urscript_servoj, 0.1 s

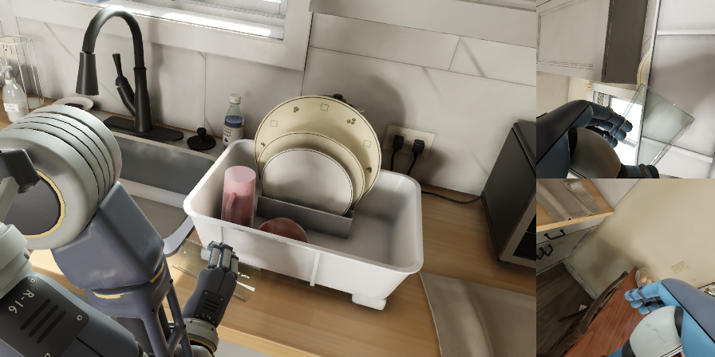R joints -34 -6 8 98 -27 61 50, 542 100 308, 0 0 -100, 100 0 0, 81, tips 13 -10 103, 18 89 104, 3 90 105, -11 90 102. L joints 24 35 11 133 79 -108 -42, 494 435 106, -42 85 -33, -31 -47 -83, 46, tips 15 -11 105, 17 -70 105, 4 -69 105, -11 -68 102. Torso joints 486. Camera 664 -18 598, -18 82 -54, 96 28 10
servoj([-0.6006, -0.0970, 0.1428, 1.7133, -0.4679, 1.0707, 0.8778]) # right
rq_move(0) # right
set_thumb([0.013, -0.010, 0.103]) # right
set_index([0.018, 0.089, 0.104]) # right
set_middle([0.003, 0.090, 0.105]) # right
set_ring([-0.011, 0.090, 0.102]) # right
servoj([0.4274, 0.6049, 0.1900, 2.3243, 1.3725, -1.8803, -0.7369]) # left
rq_move(110) # left
set_thumb([0.015, -0.011, 0.105]) # left
set_index([0.017, -0.070, 0.105]) # left
set_middle([0.004, -0.069, 0.105]) # left
set_ring([-0.011, -0.068, 0.102]) # left
set_torso([0.486])

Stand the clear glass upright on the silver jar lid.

servoj([-0.6006, -0.0971, 0.1428, 1.7150, -0.4682, 1.0691, 0.8786]) # right
servoj([0.4338, 0.5654, 0.1532, 2.3493, 1.5646, -1.8606, -0.4310]) # left
rq_move(157) # left
set_thumb([0.014, -0.052, 0.090]) # left
set_index([0.017, -0.044, 0.100]) # left
set_middle([0.004, -0.056, 0.102]) # left
set_ring([-0.010, -0.062, 0.102]) # left
